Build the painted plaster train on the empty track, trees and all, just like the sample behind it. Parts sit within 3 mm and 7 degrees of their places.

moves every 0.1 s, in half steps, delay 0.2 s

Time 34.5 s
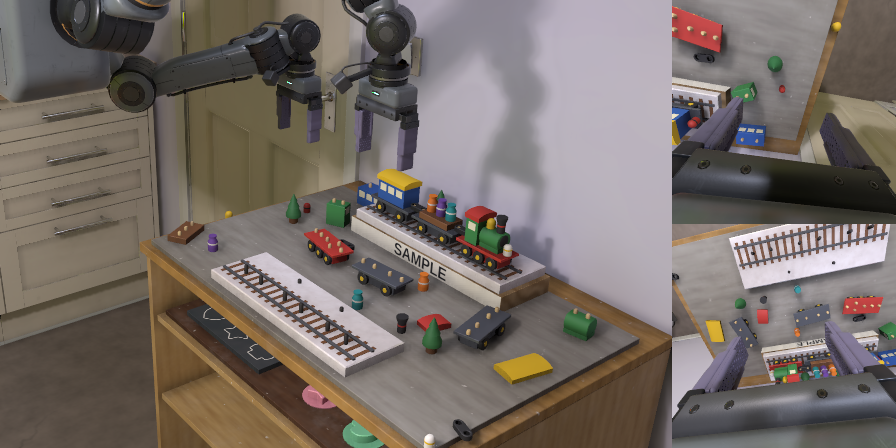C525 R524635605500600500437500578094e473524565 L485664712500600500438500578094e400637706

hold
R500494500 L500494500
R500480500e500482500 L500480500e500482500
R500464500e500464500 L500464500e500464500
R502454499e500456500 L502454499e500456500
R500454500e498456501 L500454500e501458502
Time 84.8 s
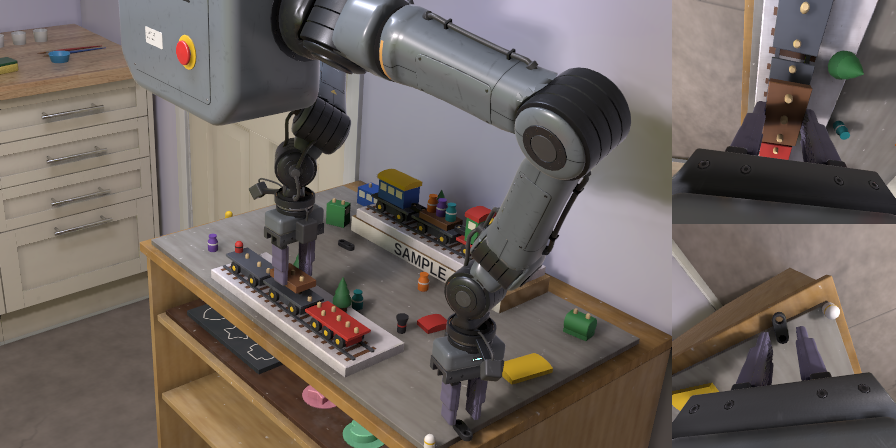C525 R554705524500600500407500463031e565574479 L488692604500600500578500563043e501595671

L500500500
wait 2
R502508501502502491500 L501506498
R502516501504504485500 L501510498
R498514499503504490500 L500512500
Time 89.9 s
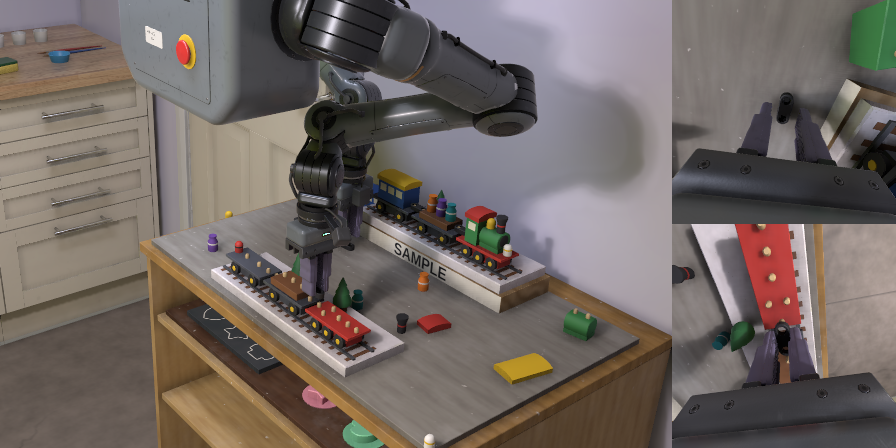C525 R497691591500600500422500438017e568601585 L513706674500600500572500569030e470586708

R497514503 L500514500
R497514503 L499514502
R500514500 L500514500
R500514500
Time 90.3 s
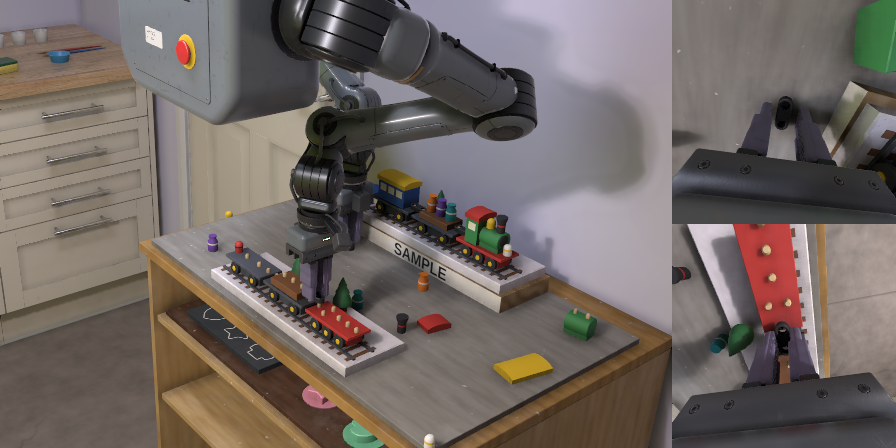C525 R497694592500600500422500438017e568603584 L513710675500600500573500568030e470588707

R500512500 L500502500
R500506500
R500504500500498500504
hold
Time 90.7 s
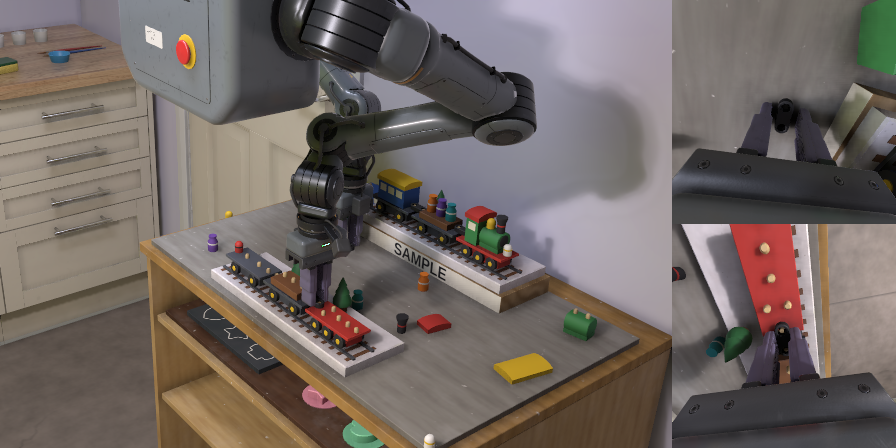C525 R497696592500600500422500438017e567604583 L513711674500600500573500568030e471589706

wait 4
R500498500
R500490500
R500484500
R500482500
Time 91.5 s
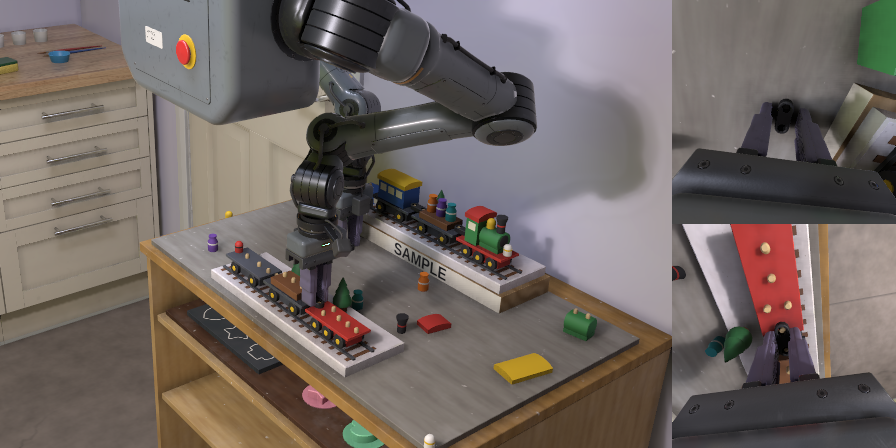C525 R497696592500600500422500437017e567604583 L513711674500600500573500568030e471589706

R500482500e501482514
R500484500e499478520
R502490501e500486513
Re500496503
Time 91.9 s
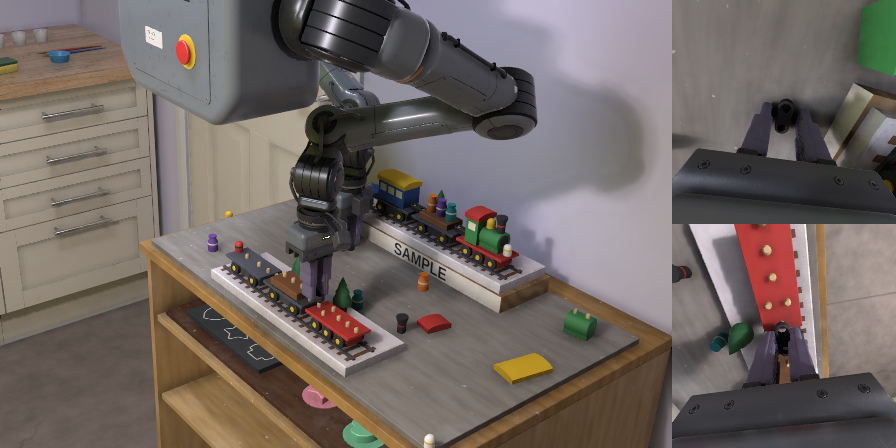C525 R497692592500600500422500437017e568602585 L513711674500600500573500568030e471589706

hold
hold
R500504497
R501508496
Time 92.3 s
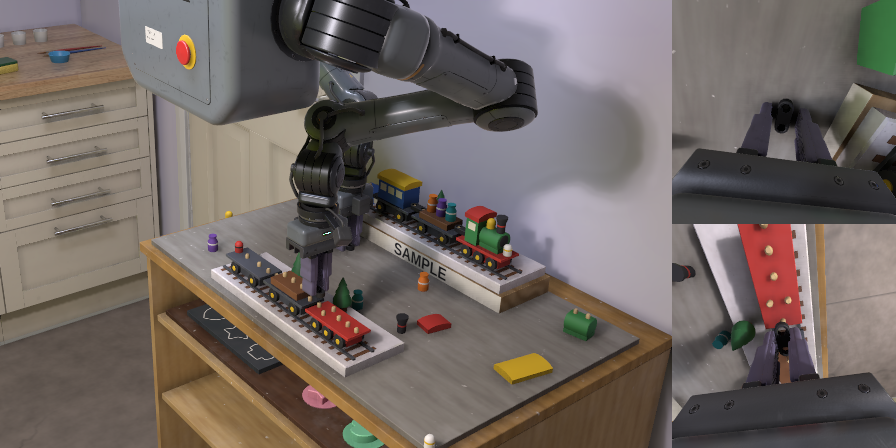C525 R498691592500600500422500437017e568600587 L513711675500600500573500568030e471589706

R501512498
R499514504
R497514503
R497514500
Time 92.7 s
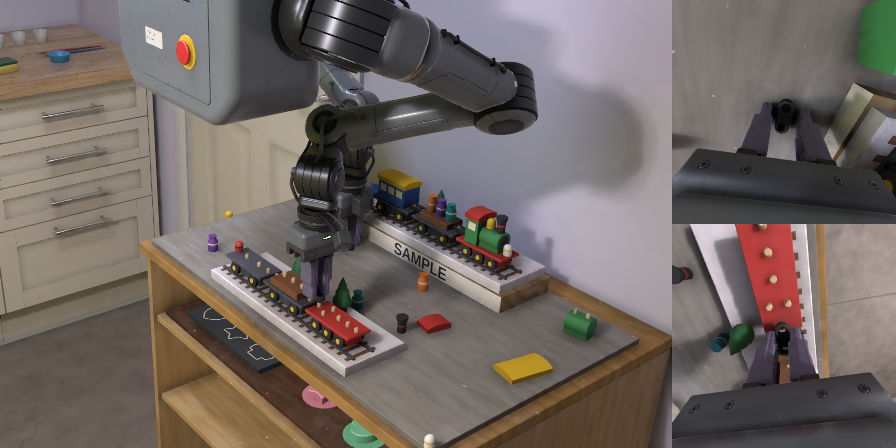C525 R498693591500600500422500437017e568601586 L513711674500600500573500568030e471589706

R500514500
R500512500
R500506500
hold
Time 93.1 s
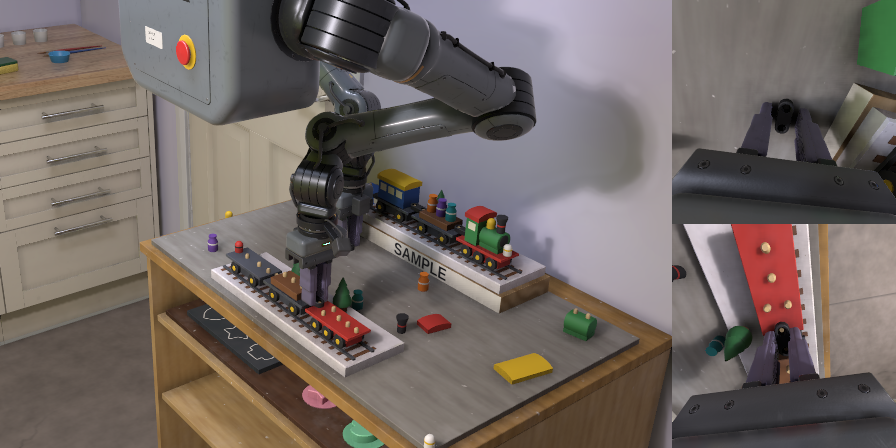C525 R497696592500600500422500437017e567603585 L513711674500600500573500568030e471589706

R500504500
hold
R500500500
hold
hold
hold
R500500500500500500510 L500500500500500500482
R500500500500500500508
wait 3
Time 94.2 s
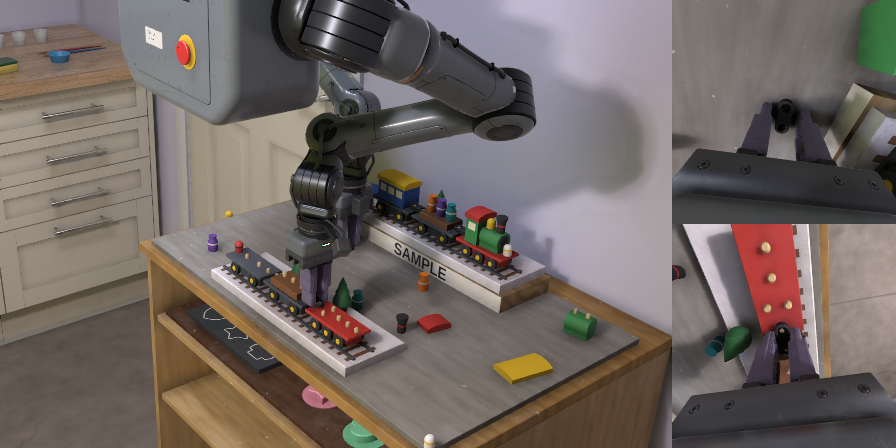C525 R497696592500600500422500437017e567603585 L513711674500600500573500568030e471589706

hold
hold
R500492500 L498490499500500500495
R500482500 L498478496
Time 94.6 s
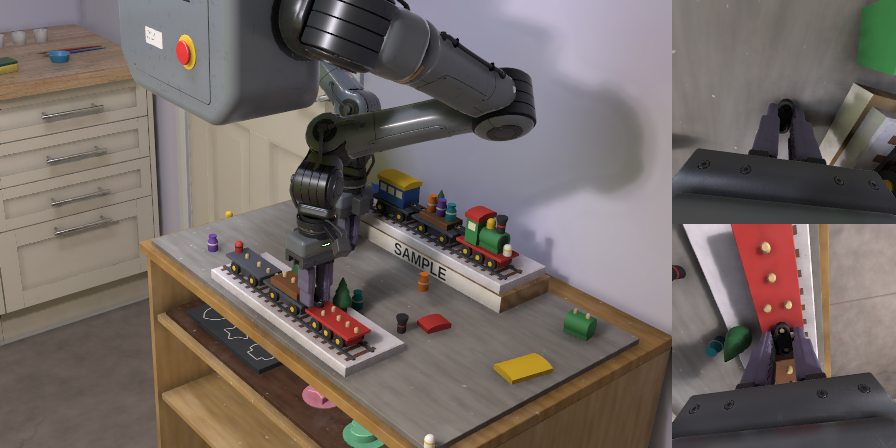C525 R497696592500600500422500437025e567603585 L513711674500600500573500568017e471589706

R502470501 L490472484
R505460504500502500510e504466521 L479470465
R514462511e512456517 L467464445500502500500
R529470524e521458499 L457458429500504500500
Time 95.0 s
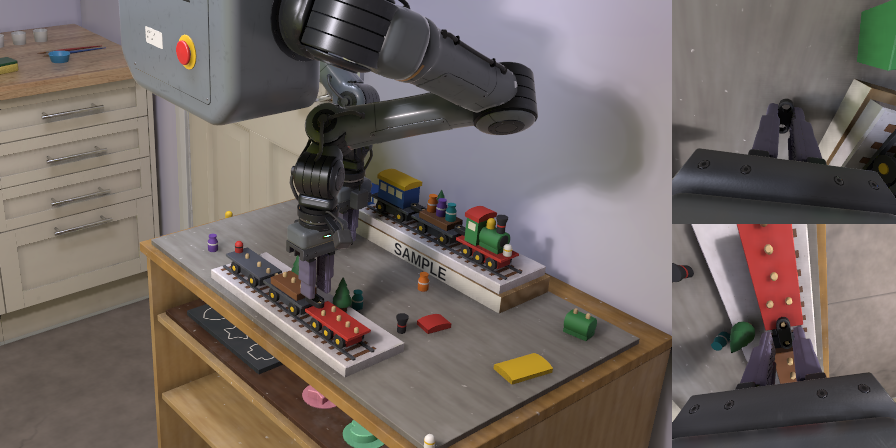C525 R498691592500600500422500437025e568601586 L511706672500600500573500568017e470587708

R551482539e535460477 L452456417500504500500
R568494553e542462464 L448454412500504500500
R580502563e539464462 L448452409
R585508567e532470464 L445452409499504502500
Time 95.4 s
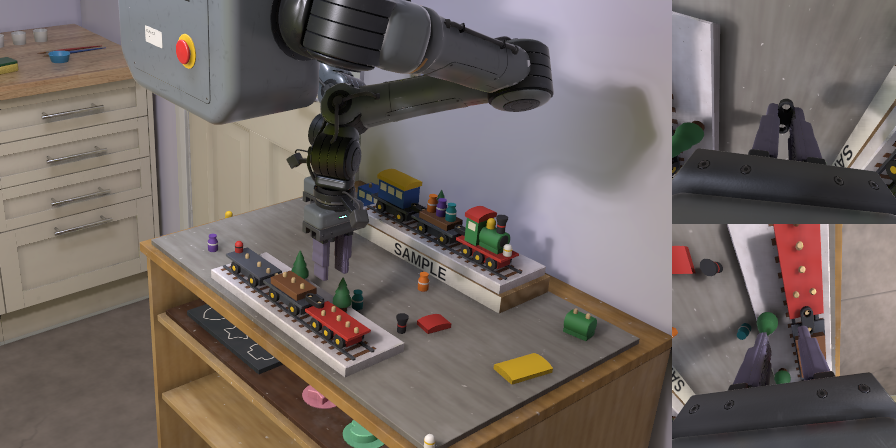C525 R506686599500600500422500438035e572591586 L501697655500600500575500567017e470585708

R588520569e524478471 L448458409499504502500
R588532569 L447468410500504500500
R587540568 L447488413502504501500e563530438
R585540567 L452508417e561542428
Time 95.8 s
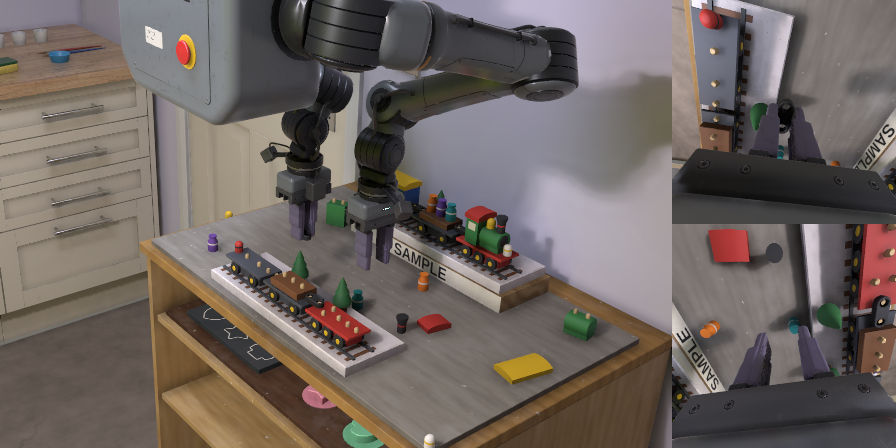C525 R525689613500600499422500438035e579585578 L489687635500600500576500565017e477586703

R577536560 L462522433500502500500
R565530553 L471528450
R547520538 L481524472
R529512524 L493514487
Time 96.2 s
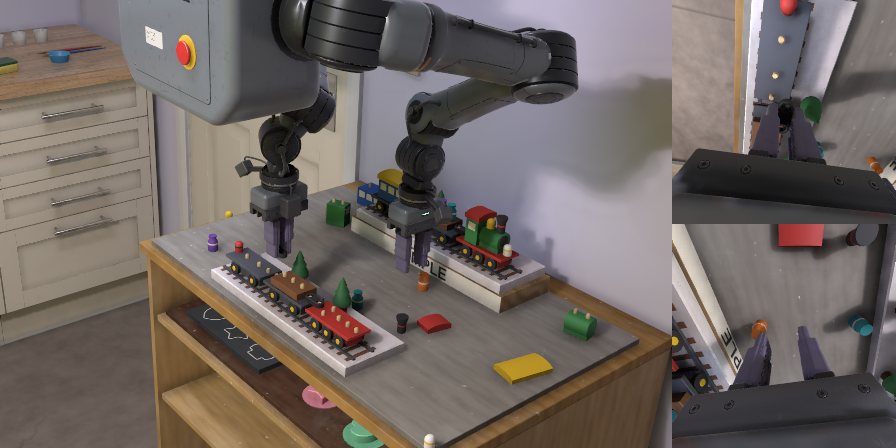C525 R544697627500600499422499438035e579586578 L479689619500600500578500563017e489594689

R514506511 L498506496
hold
L500500500500502500500
R500500500
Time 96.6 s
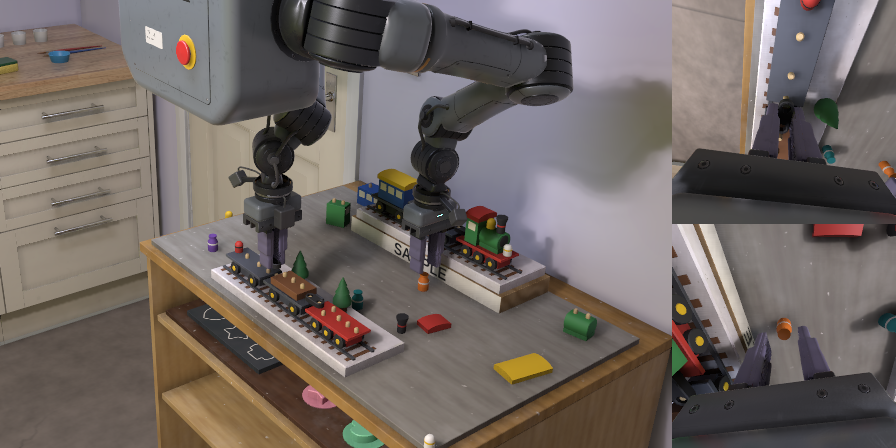C525 R549700632500600500422500438035e578587580 L478692616500600500578500563017e490599685

R500502500
R499516502 L500504503
R499532502 L500508503
R497540500e488518508 L500512500
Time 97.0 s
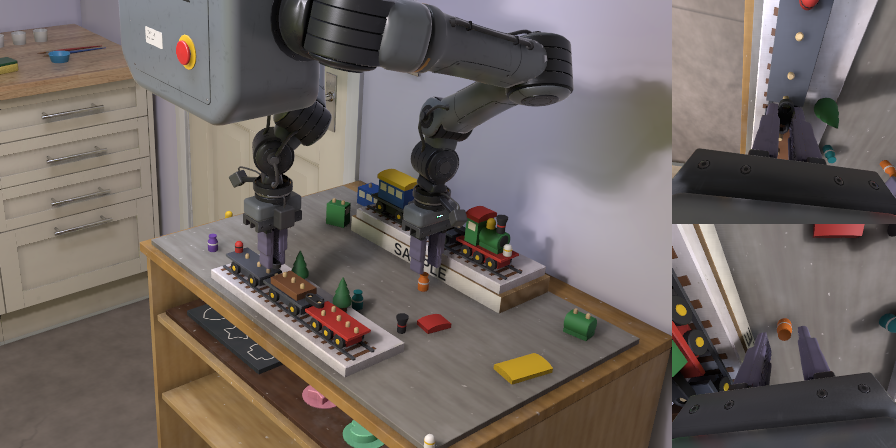C525 R549700632500600500422500438035e578587579 L478692616500600500578500562017e490599685

R501540498 L503514497
R500530500 L504514495
R498520499 L501512498
R502508501 L500512500
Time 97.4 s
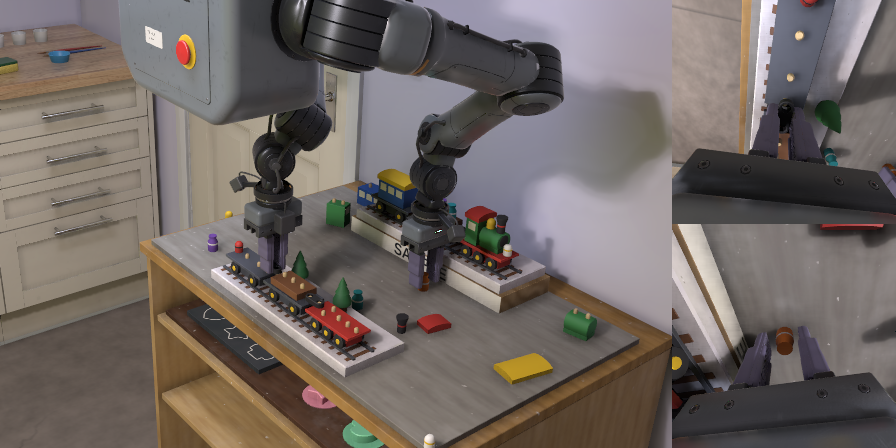C525 R549709632500600499422500438035e575591581 L478695616500600500578500562017e489600685

L500512500
R500500500 L500510500
L500504500
hold
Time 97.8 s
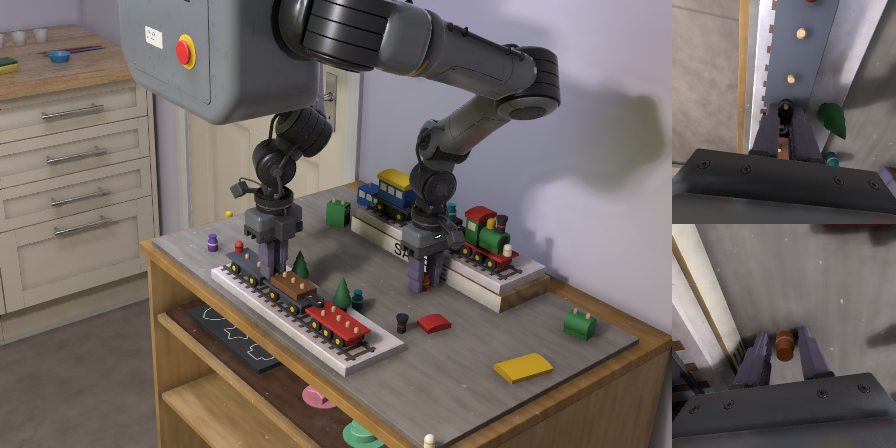C525 R549711632500600500422500438035e574593581 L478697616500600500578500562017e488602684

hold
L500500500
hold
hold
R500500500
R500500500500500500480 L500500500500500500510
L500500500500500500508
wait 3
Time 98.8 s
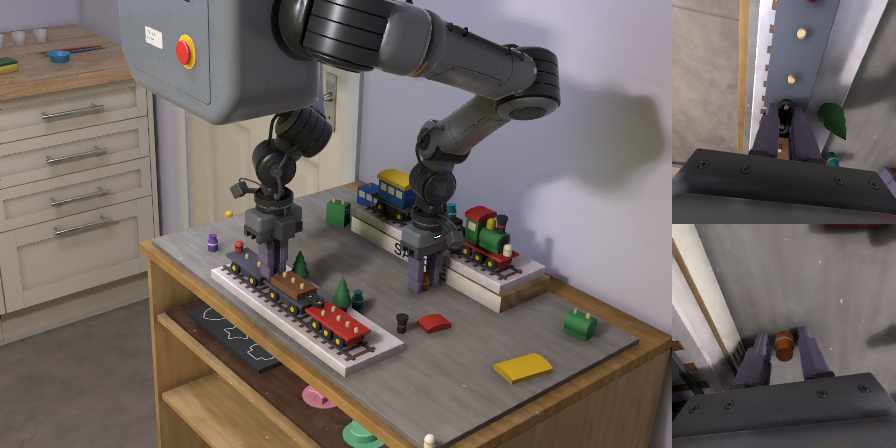C525 R549711632500600500422500438035e574593581 L478697616500600500578500562017e488602685

hold
L500498500
R500500500500500500493 L500486500
L500472500
L500458500
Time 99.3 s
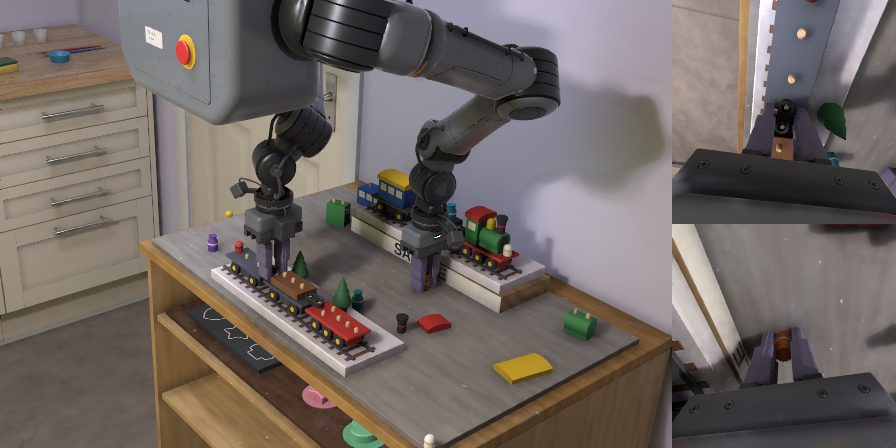C525 R549711632500600500422500438020e574593581 L478697616500600500578500562025e488602685

R500498500 L502452504500500500533e524458499
R498488499 L507462513e518456507
R493478497 L514478530500498500500e494464529
R475474493 L524490556
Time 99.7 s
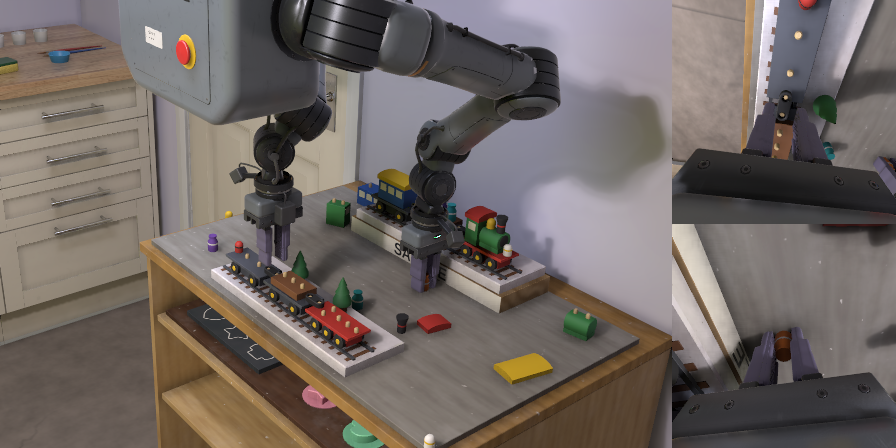C525 R549711632500600500422500438020e574593581 L478689616500600500578500562025e492596685

R456474487 L535496580
R434474477 L544500598499498502500
R416472467 L549500607
R403470465e489502517 L550498613500498500500e430450561
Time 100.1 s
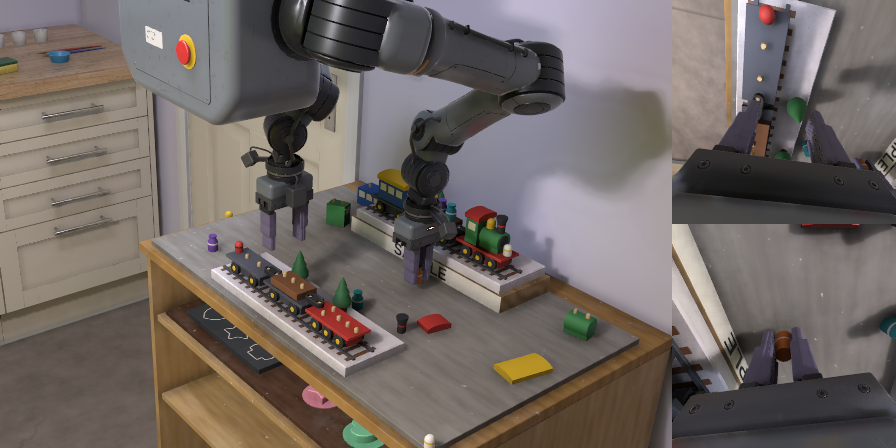C525 R544705630500600500422500438020e576591581 L484685628500600500578500563058e485588696

R398468464e481502526 L551498611e438454548
R399466462e475508531 L551500611500498500500e444464537
R398468464e468512536 L550500610e453472529
R398468464e460516542 L550500610501498498500e462474521
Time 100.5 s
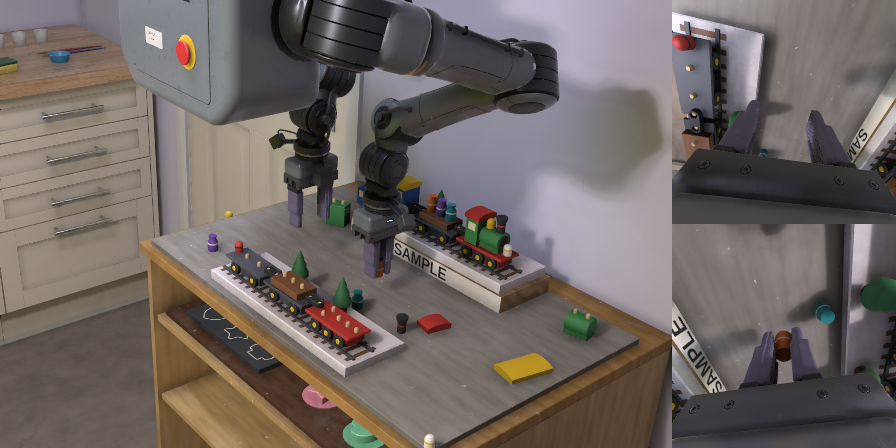C525 R523698623500600500422500438020e574592584 L495685652500600500577500564058e470577710

R400468465e450510552 L550498613501498498500e473478514
R404470466e441490566 L550500613500498500500e484484510
R413476468e440492562 L550504610e495490503
R432490473e447508540 L550516610500498500500e508500499
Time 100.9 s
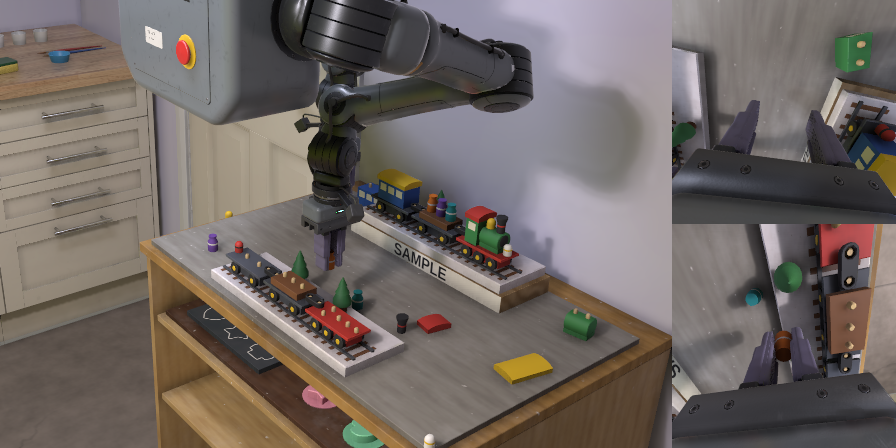C525 R500691615500600500422500438020e565594593 L507685677500600500576500565058e461571715

R451504481 L551526608e511524493
R475510493 L553530610501498498500e520538488
R490508497 L548532609
R498504499 L546528599501498498500
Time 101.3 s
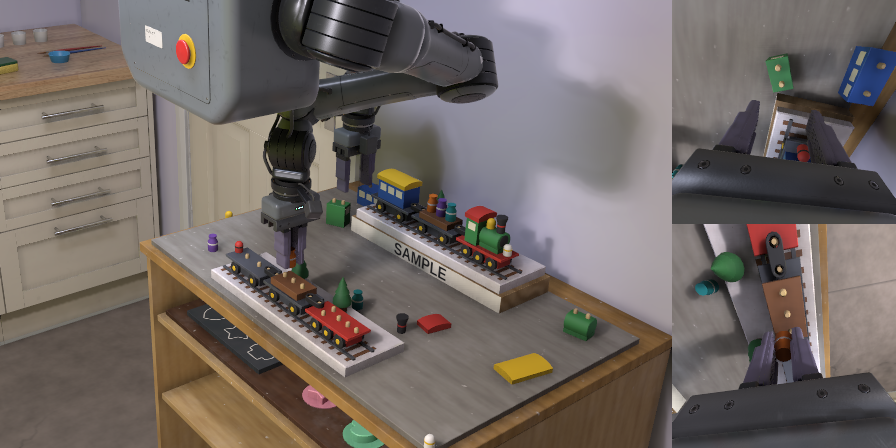C525 R485688609500600500422500438020e553595603 L518688702500600499575501566058e462573715

L538524583
L526518557
L515512533
L509506515
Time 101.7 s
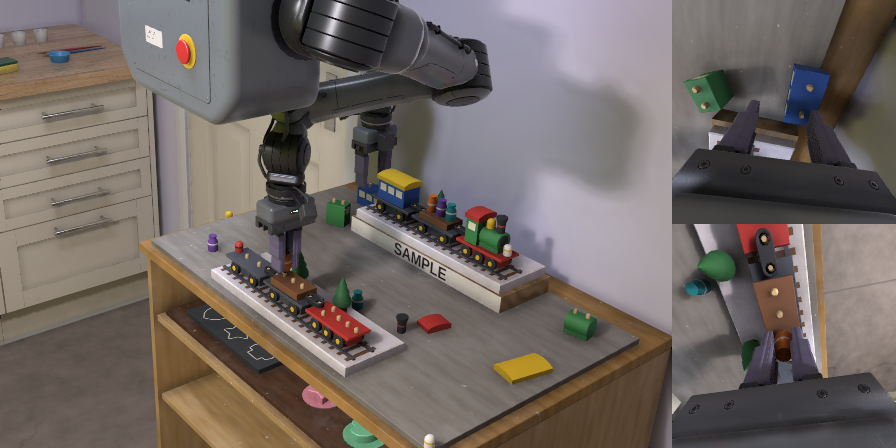C525 R483690609500600500422500438020e552596604 L528694723500600499574501567058e470580709

hold
hold
hold
L500500500500498500500
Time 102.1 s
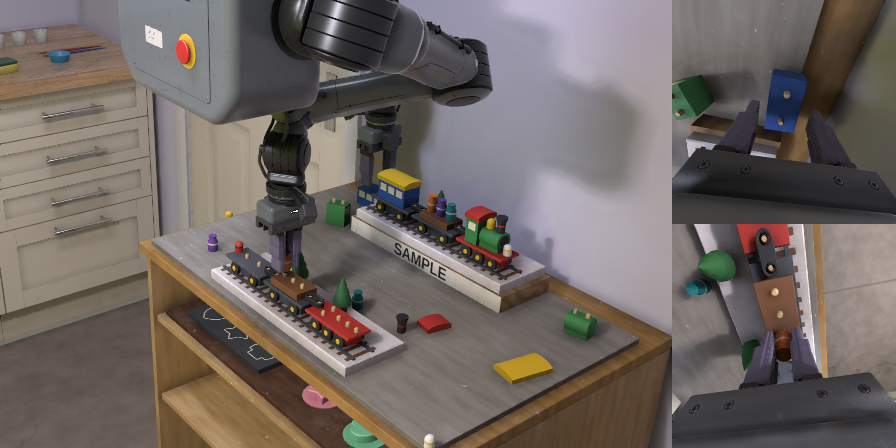C525 R484689609500600500422500438020e552596604 L530696728500600500574500567058e474582707

L500504500
R500504500 L500520500500502500500
R500510500 L500536500
R500512500 L500544500
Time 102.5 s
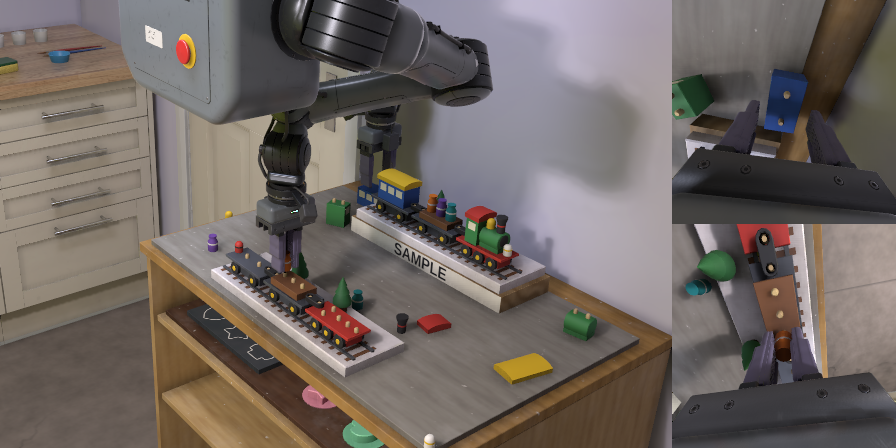C525 R484689609500600500422500438020e552596604 L530696728500600500574500568058e474582707

R500512500 L500542500
R500514500 L500528500
R500512500 L500516500
R500506500
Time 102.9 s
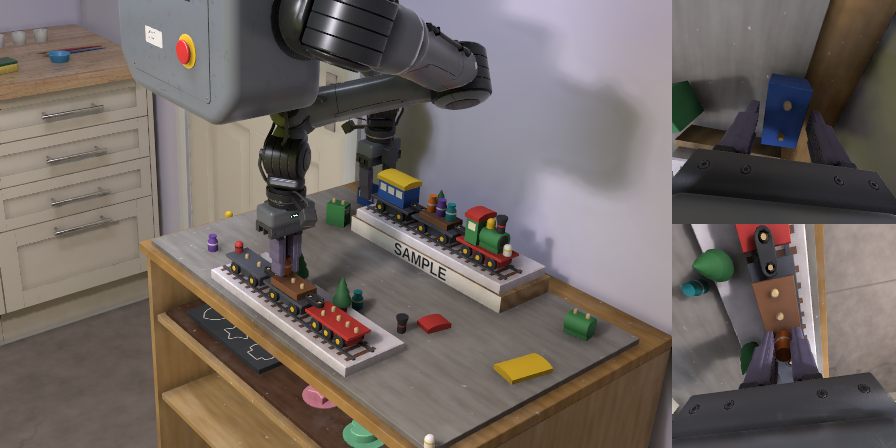C525 R484692609500600500422500438020e552597603 L530705728500600500575500567058e476589702

hold
hold
R500500500
hold
hold
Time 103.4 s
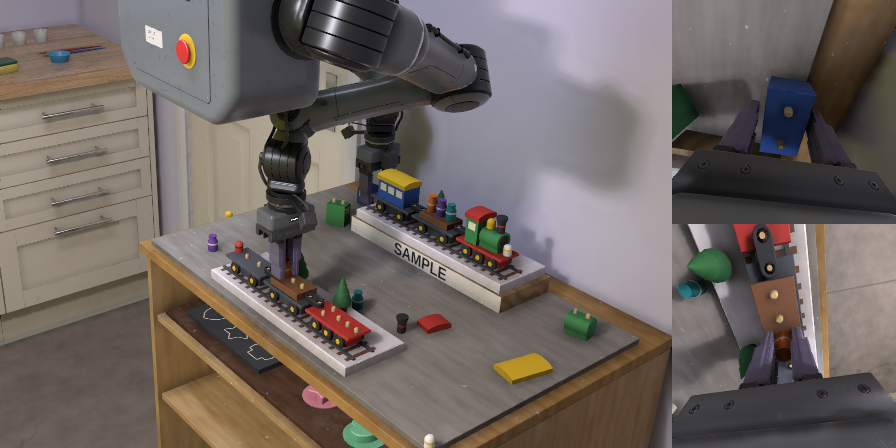C525 R484693609500600500422500438020e552598603 L530707728500600500575500567058e477591701

hold
R500500500500500500510 L500500500500500500480
R500500500500500500509
hold
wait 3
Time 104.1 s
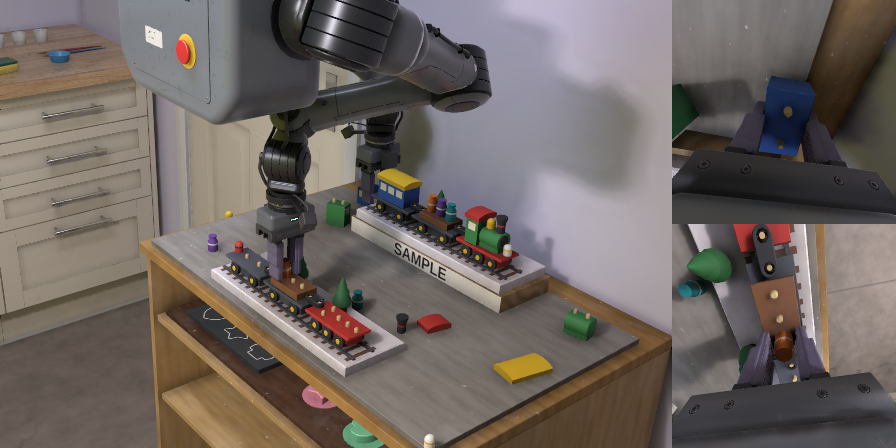C525 R484693609500600500422500438030e552598603 L530707728500600500575500567044e477591701

L500500500500500500492
R500490500 L498488499
R500480500 L497474495
R500462503e503472513 L490458481
R500448500e499444527 L477448461
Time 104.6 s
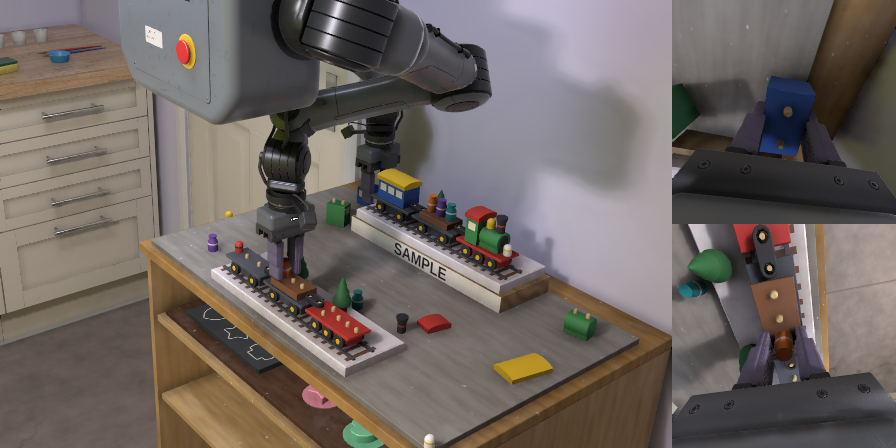C525 R484692609500600500422500438029e552598603 L530706728500600500575500567044e477590702

R500456500e497450523 L461438440
R503474500500502500506e501474508 L451432421499502502500
R514488501500510500500 L445434409
R532498505500520500500 L443440405499502502500
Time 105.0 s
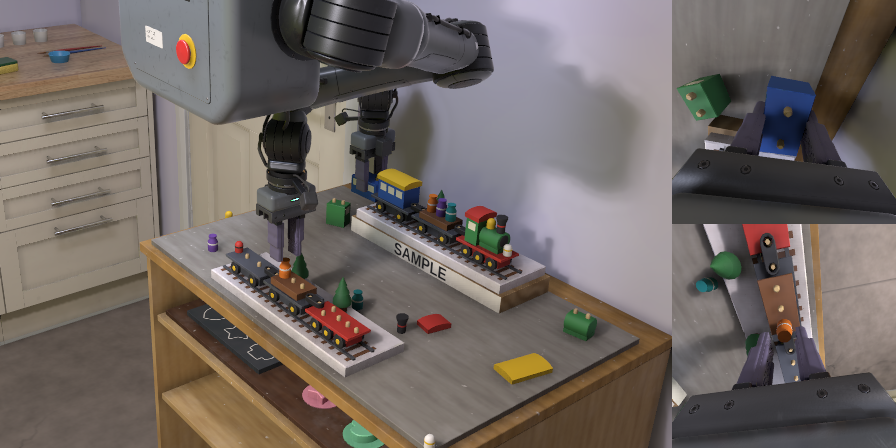C525 R484683609500600500422500438029e552589607 L525695720501600500574499567044e466580711

R552504509500536500500 L442456404499502502500e455474517
R574510511500548500500 L440474402499502502500e471484510
R587536514500556500500 L440490402499502502500e481502505
R591564515500560500500 L440502402e489514501
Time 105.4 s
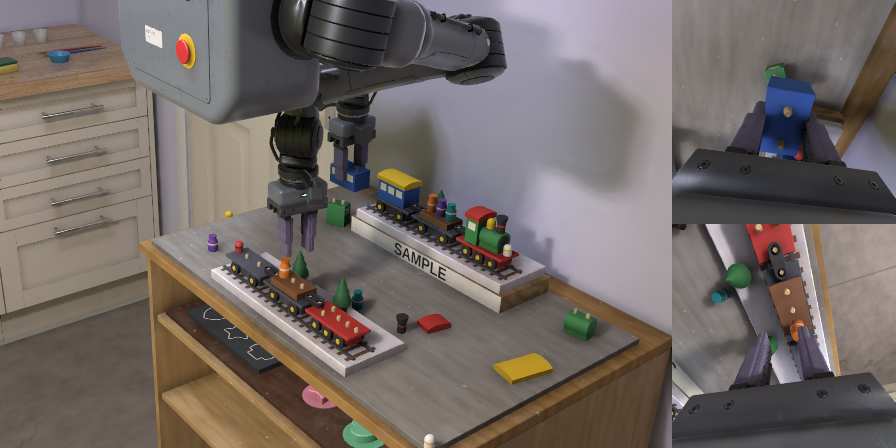C525 R490682610500600500413500451035e559587603 L512682699500600500575499566044e454572717

R581570512500556500500 L440506402499502502500e498518499
R571560511500548500500 L442504404e508516496
R551542508500534500500 L440504405500502500500e516520493
R530524504501520498500 L443504405e523528490
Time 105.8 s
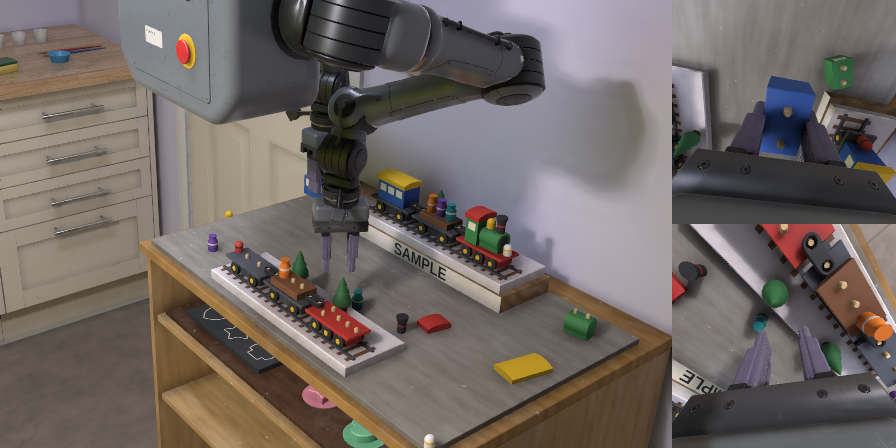C525 R509693613500600500400500493035e571591588 L499681678500600500576500565044e451573718

R513512503 L442504404499502502500e537534483
R504504501500502500500 L440504405499502502500e547536477
L442504406500502500500e558542467
L442504406e568548457
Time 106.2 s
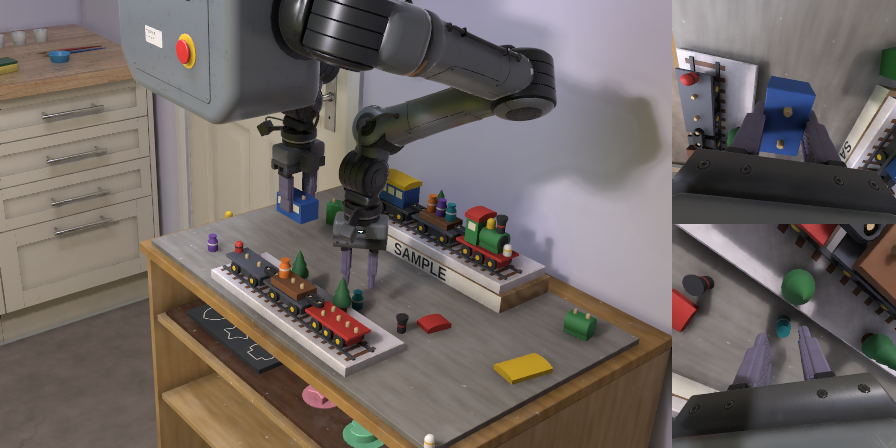C525 R517700614500600500401500511035e573594582 L485682656500600500577500564044e456580715

L448504414500502500500e570550449
L456504428e564546446
L469508449
L481512469
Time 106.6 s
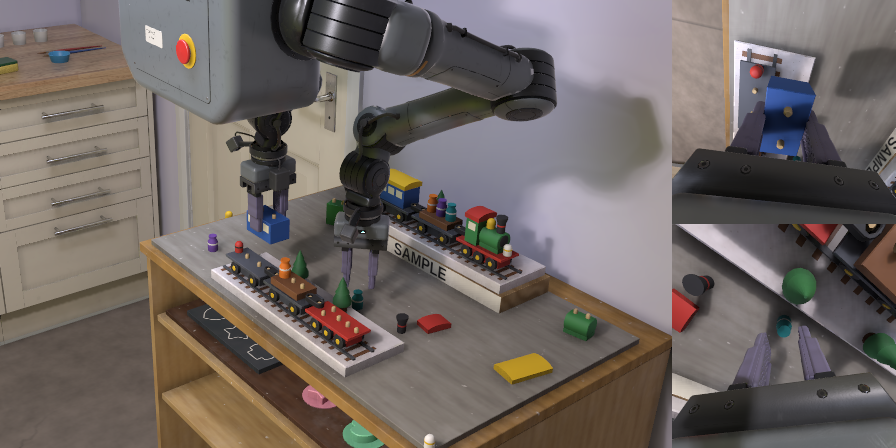C525 R517700614500600500401500511035e573594582 L473684636500600500578500563044e470590706

L491510485
hold
hold
hold
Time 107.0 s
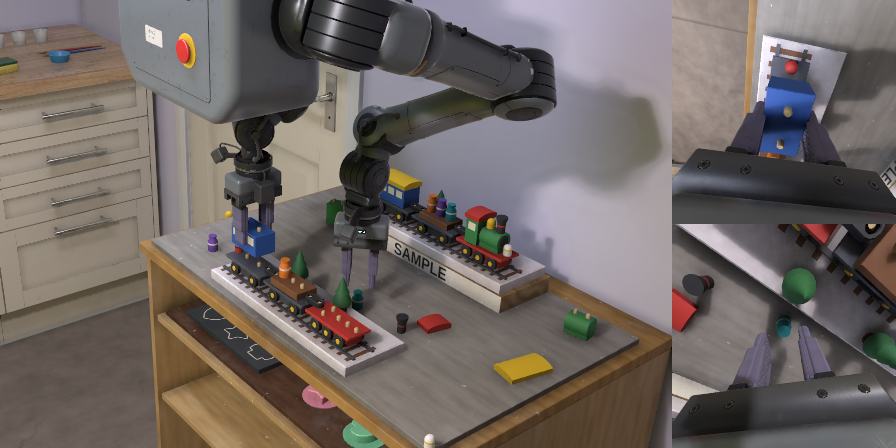C525 R517700614500600500401500511035e573594582 L468686628500600500578500563044e477597699

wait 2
R503500503 L505498504 B498500500
R509500508 L509498508 B495500500
R514500511 L511500512 B492500500
R516500513 L516500513 B489500500
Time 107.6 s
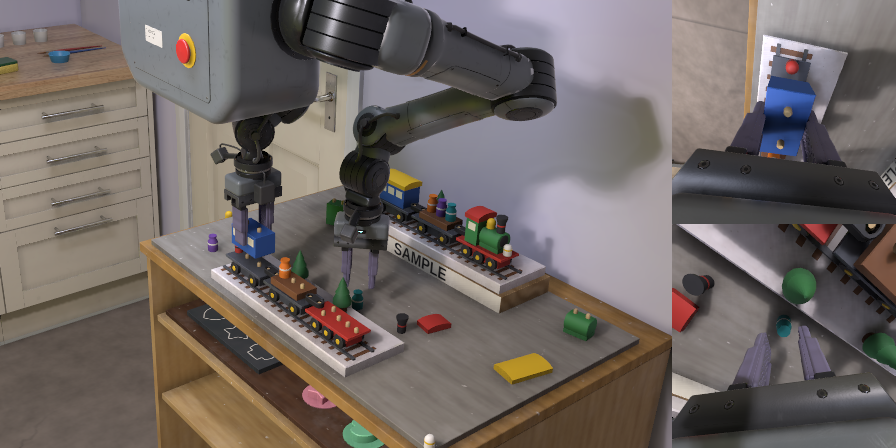C525 R517700614500600500401500511035e573594582 L468686628500600500578500563044e477596699

R517500514 L517498514 B488500500
R516500513 L516498513 B489500500
R512500510 L514500511 B492500500
R508500506 L509500508 B495500500
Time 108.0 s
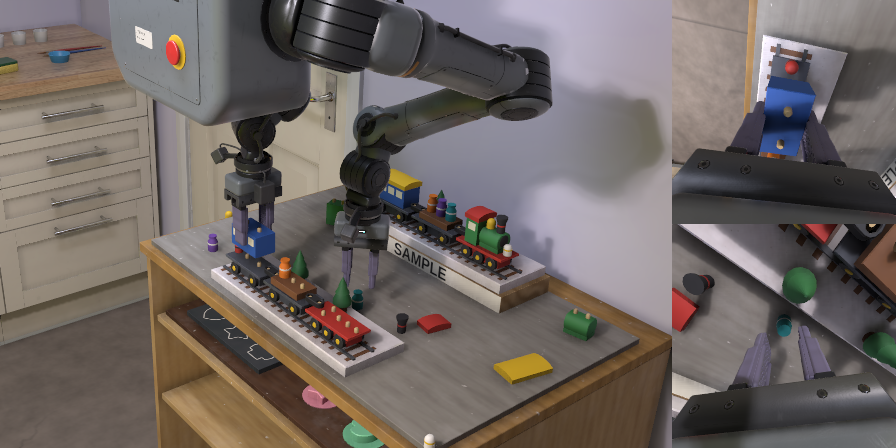C525 R517700614500600500401500511035e571593579 L468686628500600500578500563044e471594699

hold
hold
hold
R502518501 L503512500
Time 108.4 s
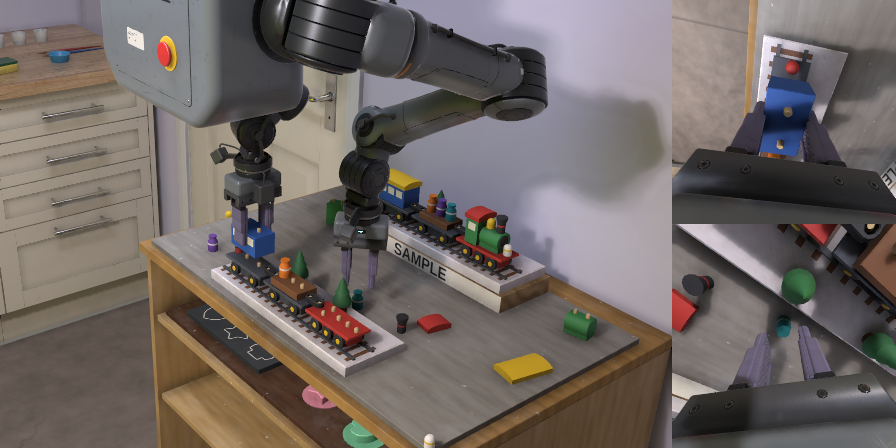C525 R517700614500600500401500511035e569592577 L468686628500600500578500563044e468593698

R500536503 L504522498
R500542500 L501522498
R500538500 L500516500
R500528500 L500514503
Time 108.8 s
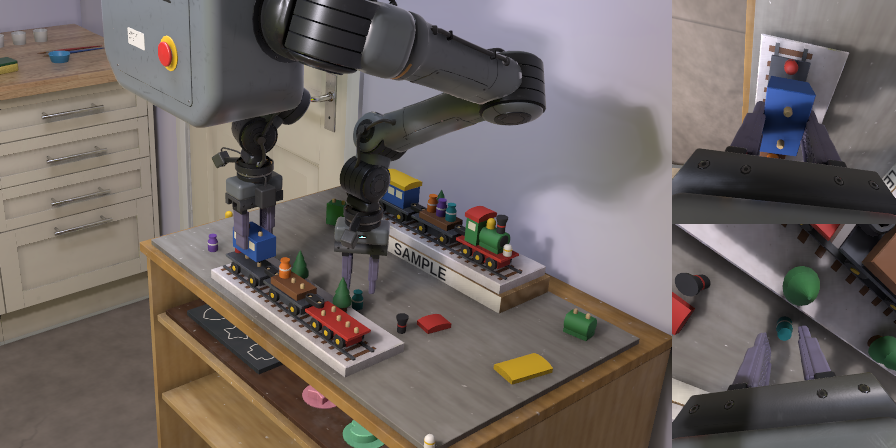C525 R517704614500600500401500511035e568595577 L469688628500600500578500563044e467595698

R499516502 L499512502
R500508500 L500512500
L502512501
L502508501
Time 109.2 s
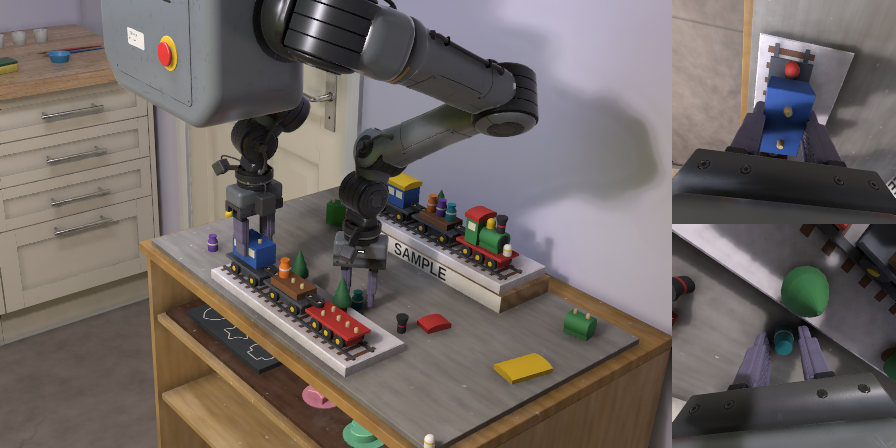C525 R517710614500600500401500511035e566599577 L468692628500600500578500563044e465596698

hold
hold
L500500500500500500500
hold
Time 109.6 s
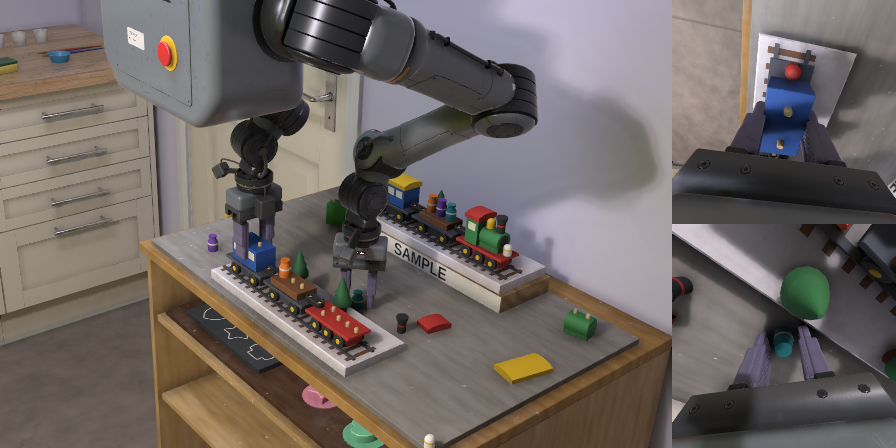C525 R517711614500600500401500511035e566599577 L468693628500600500578500562044e465597698

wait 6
R500500500500500500479 L500500500500500500510
L500500500500500500508
hold
hold
hold
hold
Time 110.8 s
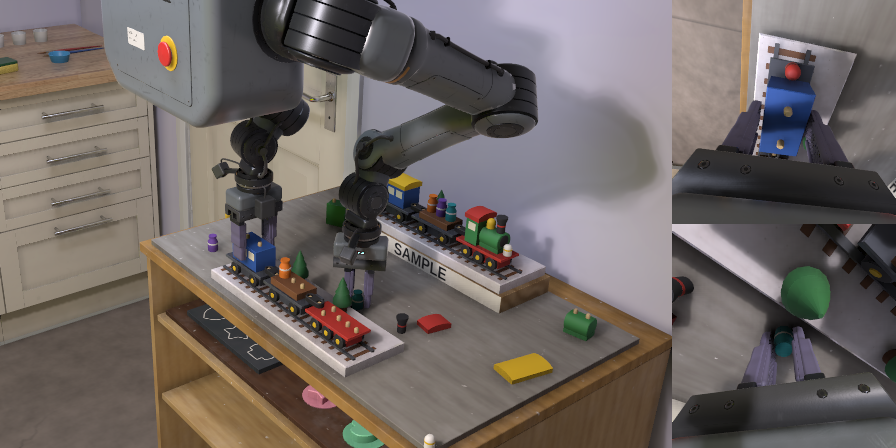C525 R517711614500600500401500511021e566599577 L468693628500600500578500562053e465597698

hold
R500494500500500500493 L500494500
R500482500500500500504 L500482500
R500460500 L501466498
R498436499500498500500 L500448500500500500483
R489424494500492500500e516456505 L498450506
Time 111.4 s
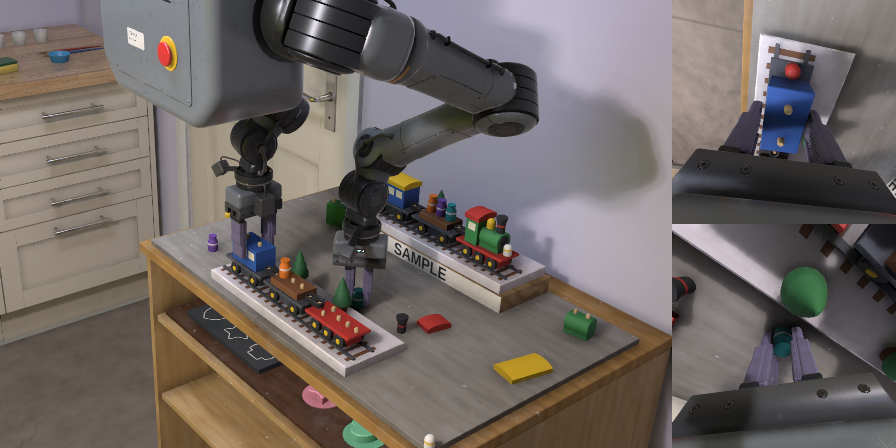C525 R517709614500600500401500511020e567598577 L468691628500600500578500563051e465596699

R473420486500486500500e510452516 L493468512
R453430475500476500500 L480486528
R437446464497464500500 L469496547
R425472459497456500500 L457514566
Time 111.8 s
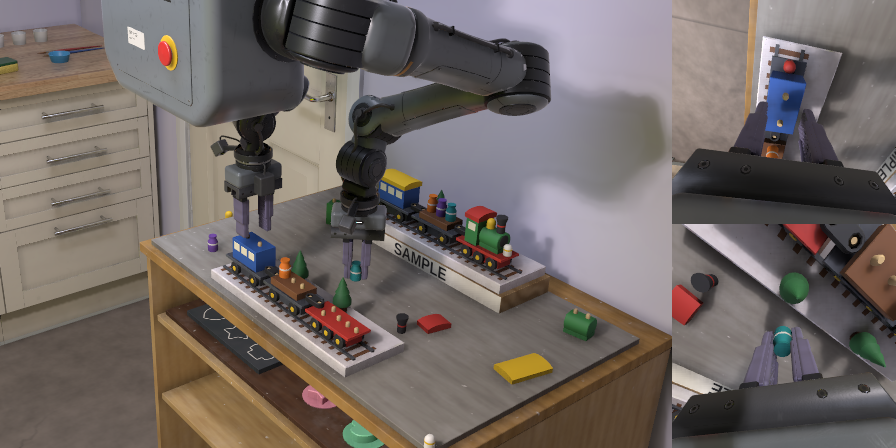C525 R514693613500600501400500505020e570589578 L468682629500600500578500563034e467591700

R422498457500456500500 L447536578e349484555
R431514462500462500500 L441552586e331480543
R449518471500470500500 L442556587e317486522
R470514483499482502500 L447554581e322498497
